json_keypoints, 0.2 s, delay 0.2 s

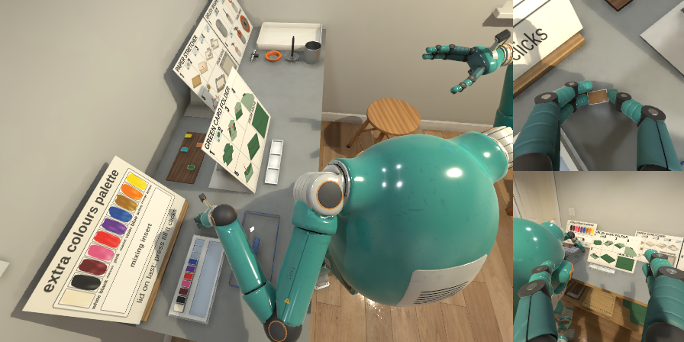R 293 -199 388, 3 99 -11, 99 -1 12, 126, tips 0 -75 146, 12 74 147, -12 74 147. L 168 575 20, 45 35 -82, 46 -88 -13, 23, tips 0 21 145, 12 -17 145, -12 -21 146. Base. Camera -211 409 847, 54 -5 -84, -19 -98 -7
{"right": {"points": [289.1, -317.8, 401.4, 220.0, -197.5, 379.5, 365.0, -199.7, 397.2], "thumb": [0.0, -74.9, 145.6], "index": [11.5, 73.6, 146.7], "middle": [-11.5, 73.6, 146.7]}, "left": {"points": [114.5, 532.2, 118.6, 178.0, 555.7, 17.2, 158.1, 593.4, 22.6], "thumb": [0.0, 20.9, 144.7], "index": [11.5, -16.8, 145.4], "middle": [-11.5, -21.5, 146.3]}, "base": [0.0, 0.0, 0.000]}

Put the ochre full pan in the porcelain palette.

{"right": {"points": [289.1, -317.7, 401.5, 220.0, -197.4, 379.5, 365.0, -199.5, 397.2]}, "left": {"points": [114.6, 532.4, 117.9, 178.3, 555.3, 16.4, 158.0, 593.8, 21.9], "thumb": [0.0, 22.1, 144.8], "index": [11.5, -17.3, 144.8], "middle": [-11.5, -23.5, 146.4]}, "base": [0.0, -0.1, 0.000]}
